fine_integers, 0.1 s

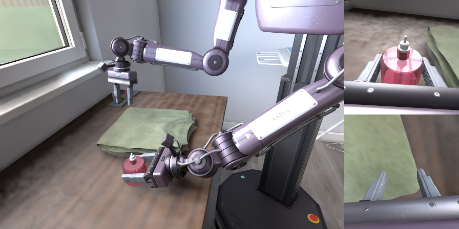R 440 -482 114, 16 6 -99, 32 -95 0, 54. L 591 -201 41, 52 -81 -25, -84 -54 0, 67. Base. Camera 772 209 449, -56 -67 -49, -74 67 -7
44041,-48216,11355,-30581,-5018,-2585,5381,59059,-20141,4071,18511,-10103,14247,6726,0,0,0

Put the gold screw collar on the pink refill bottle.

41714,-53153,11044,-30611,-5596,-1905,5381,59072,-20156,4078,18511,-10112,14262,5743,-1,-14,2
